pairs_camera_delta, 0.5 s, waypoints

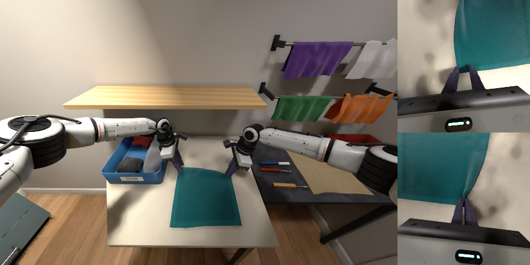R 146 200 644, -22 77 60, 1 -61 79, 6. L -90 169 655, 22 77 60, -2 62 -79, 31. Base. Head 0 38. Camera 577, 0 -79 -61

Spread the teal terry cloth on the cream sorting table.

R: position x=+0 y=-11 z=-6 rotation rx=-0.1 ry=+0.4 rz=+0.3 grip=+1
